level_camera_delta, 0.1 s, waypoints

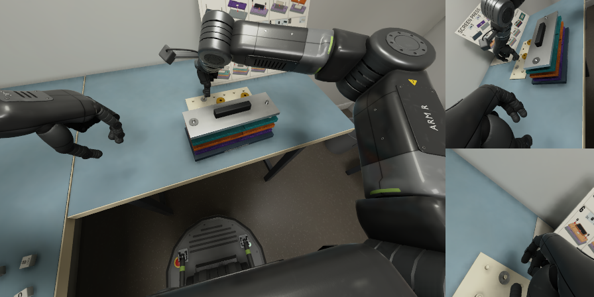R -47 349 425, 0 100 0, -27 0 96, 21, tips 17 22 106, 17 72 108, 6 44 74, -10 41 66, -21 39 59. L -215 256 146, 0 100 0, -49 0 -87, 27, tips 15 -26 124, 24 -68 125, 7 -67 125, -10 -41 66, -21 -39 59. Base. Camera 401, 4 87 49, 100 -5 0

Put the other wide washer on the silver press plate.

R500508502501501500499t500500500i500500499m500500500r500500500l500500500 L499500499500499500501t500500500i500499500m500499500r500500499l500500500 B500500500
